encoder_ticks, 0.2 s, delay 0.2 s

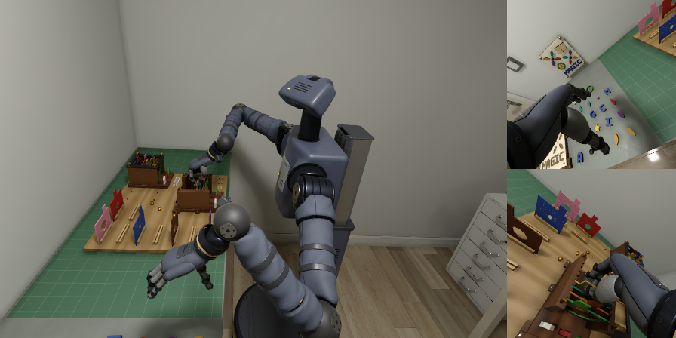R joints 97 53 -102 136 47 -80 88, 458 -164 144, 6 -2 -100, 100 1 6, 0, tips 14 39 124, 24 53 125, 5 54 125, -10 43 56, -22 42 51. L joints 6 62 35 121 70 -103 13, 407 455 246, 0 0 -100, -100 0 0, 96, tips 15 12 123, 21 -106 124, 4 -106 125, -13 -107 122, -28 -104 102. Torso joints 652. Base. Camera 306 902 784, -7 -88 -46, -100 4 7
3148,2656,891,3597,2586,1137,3050,0,14,39,124,24,53,125,5,54,125,-10,43,56,-22,42,51,2119,2751,2451,3428,2843,873,2199,96,15,12,123,21,-106,124,4,-106,125,-13,-107,122,-28,-104,102,652,0,0,2048

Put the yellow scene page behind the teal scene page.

3147,2658,891,3597,2585,1138,3049,12,14,32,124,24,62,125,5,61,125,-10,41,60,-22,41,55,2119,2751,2451,3428,2843,873,2199,96,15,12,123,21,-106,124,4,-106,125,-13,-107,122,-28,-104,102,652,0,0,2048
